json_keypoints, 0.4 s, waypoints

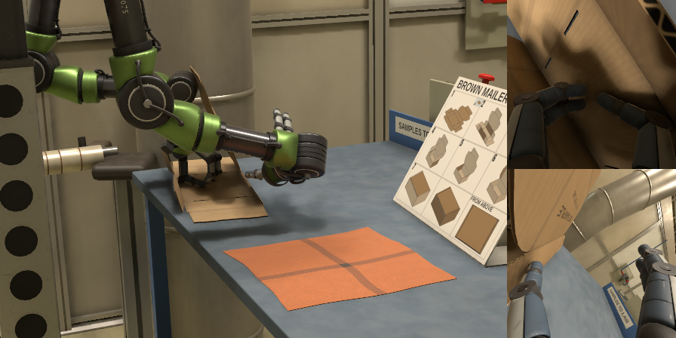R 437 -38 122, 15 97 18, 44 -23 87, 126, tips 0 -82 143, 12 74 146, -12 74 147. L 332 82 12, 30 -45 -84, -46 70 -54, 13, tips 0 16 130, 12 -14 130, -12 -14 131. Base. Camera -243 -1759 536, 34 91 -25, 93 -36 -4
{"right": {"points": [418.1, -154.9, 101.0, 404.2, -21.6, 58.9, 468.8, -55.0, 185.6], "thumb": [0.0, -81.8, 142.6], "index": [11.5, 74.1, 146.4], "middle": [-11.5, 73.9, 146.6]}, "left": {"points": [296.4, 135.9, 113.1, 324.6, 93.4, 3.2, 340.0, 70.2, 21.2], "thumb": [0.0, 15.9, 129.6], "index": [11.5, -14.3, 130.4], "middle": [-11.5, -14.3, 131.1]}, "base": [0.0, 0.0, 0.000]}

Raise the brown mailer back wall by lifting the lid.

{"right": {"points": [437.3, -197.8, 92.2, 422.4, -64.0, 51.8, 488.0, -98.5, 177.7], "thumb": [0.0, -81.2, 141.8], "index": [11.5, 73.4, 147.1], "middle": [-11.5, 74.6, 146.2]}, "left": {"points": [296.0, 135.6, 105.8, 322.0, 97.0, -7.1, 343.2, 65.5, 17.7], "thumb": [0.0, 27.7, 135.7], "index": [11.5, -14.8, 130.0], "middle": [-11.5, -15.1, 131.2]}, "base": [0.4, -0.4, 0.000]}
